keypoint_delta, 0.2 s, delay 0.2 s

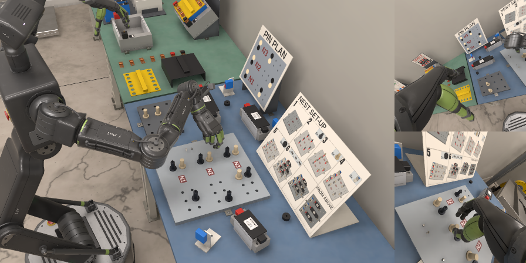R 54 1093 1100, 1 100 -1, 72 -1 -69, 28, tips 15 25 125, 24 68 125, 6 68 126, -10 40 66, -21 39 59. L -308 740 1318, 0 100 0, -85 0 -53, 96, tips 15 12 123, 21 -106 124, 4 -106 125, -13 -107 122, -28 -104 102. Base. Camera 1174, 0 69 73, 100 0 0

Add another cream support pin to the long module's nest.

R434497573493500499506501501t500499500i500500500r500500499l500500500 L500500500500500500500500500 B500500500
